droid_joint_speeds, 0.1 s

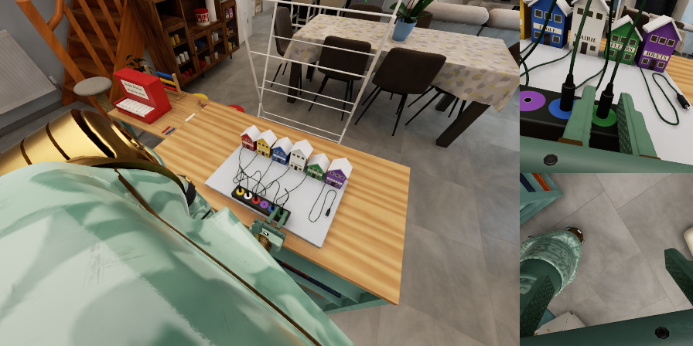R joints 91 -7 69 106 29 144 24, 336 -500 444, 0 0 -100, 0 -100 0, 110. L joints 17 34 -91 86 -28 -112 -16, 349 240 67, 96 28 -9, 28 -96 1, 23. Torso joints 448. Base. Head 48 52. Camera 84 56 698, 41 46 -79, 74 -67 0

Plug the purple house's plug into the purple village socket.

[0.00, 0.00, 0.00, 0.00, 0.00, 0.00, 0.00, 0.00, -0.03, 0.33, 0.03, 0.83, 0.28, 0.01, -0.41, 0.80, 0.000, 0.000, 0.000, 0.00, 0.00, 0.00]
